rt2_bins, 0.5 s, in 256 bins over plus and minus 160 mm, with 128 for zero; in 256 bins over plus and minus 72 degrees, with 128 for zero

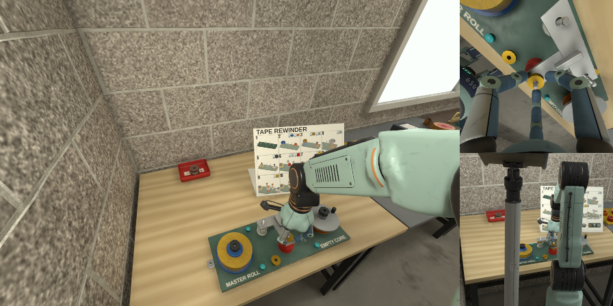R 365 -3 71, 0 0 -100, 63 -78 0, 34, tips 0 -25 146, 21 13 146, -22 13 147. Base. Camera 65 204 619, 81 -5 -58, -6 -100 0

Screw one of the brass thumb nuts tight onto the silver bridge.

0 129 128 128 129 128 227 194 128 128 128 128 128 128 128 128 128 128 128 128
